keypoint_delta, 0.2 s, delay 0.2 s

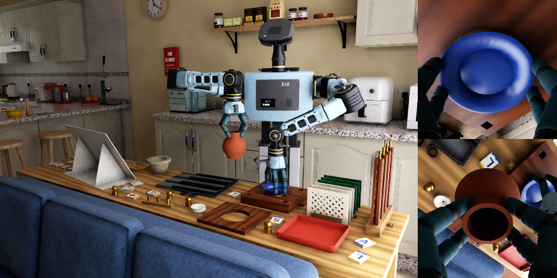R 96 278 1453, 0 100 0, 99 0 16, 33, tips 19 -24 130, 19 25 130, -19 26 130, -19 -25 130. L 264 500 1425, 0 100 0, -17 0 99, 94, tips 19 54 132, 19 -56 132, -19 -55 133, -19 56 132. Base. Camera 556, -1 20 98, 100 2 0

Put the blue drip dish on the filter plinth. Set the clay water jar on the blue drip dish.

R500499500515500503485500498t498522493i504462481m504460478r504539480 L500503501504501475496500524t500495501i501508501m501507501r501493501
